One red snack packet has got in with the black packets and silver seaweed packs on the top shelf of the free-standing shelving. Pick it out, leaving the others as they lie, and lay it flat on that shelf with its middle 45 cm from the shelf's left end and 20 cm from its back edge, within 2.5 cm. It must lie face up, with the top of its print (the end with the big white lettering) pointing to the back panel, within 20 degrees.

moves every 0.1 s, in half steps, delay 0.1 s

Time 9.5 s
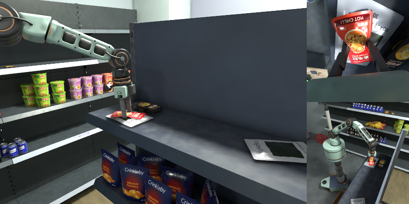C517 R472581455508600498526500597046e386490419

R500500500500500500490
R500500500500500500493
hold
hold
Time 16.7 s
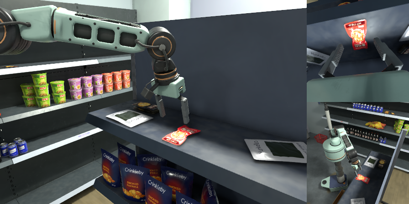C517 R515563405518596521425500566080e411496379

hold
hold
hold
hold
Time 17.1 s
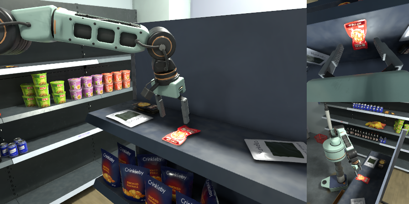C517 R515563405518596521425500566080e411496379

done
